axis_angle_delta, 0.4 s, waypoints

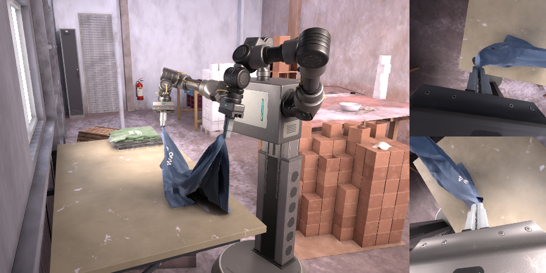R 410 -344 1080, 38 43 -82, 76 -65 0, 2. L 468 199 1153, 17 -4 -98, -28 -96 0, 4. Base. Camera 1244 1032 1467, -60 -75 -27, -78 63 0

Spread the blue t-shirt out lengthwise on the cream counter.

right position: 0.1 -0.6 0.4; rotation: 0.22 -0.21 -0.95 0.2; gripper: 0.0
left position: 0.3 0.6 0.9; rotation: -0.07 -0.91 0.40 0.1; gripper: 0.1
base: 0.0 0.0 0.0
